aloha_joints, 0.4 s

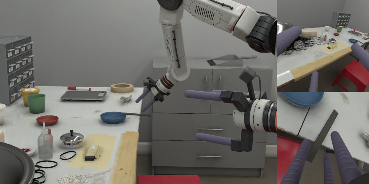R joints 126 40 -57 114 -59 62 110, 296 -768 48, 50 -47 -72, 53 -49 69, 50. L joints 124 67 35 123 61 -31 59, 574 106 298, 42 -90 -7, -84 -42 34, 116. Torso joints 767. Camera 1077 820 544, -42 -88 -24, -90 43 0
[2.164, 1.168, 0.611, 2.146, 1.066, -0.534, 1.027, 1.00, 2.203, 0.701, -0.997, 1.996, -1.030, 1.081, 1.918, 0.43, 0.767]

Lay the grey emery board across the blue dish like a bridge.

[2.164, 1.167, 0.611, 2.145, 1.066, -0.534, 1.027, 1.00, 2.209, 0.721, -1.009, 2.044, -1.039, 1.171, 1.832, 0.43, 0.767]
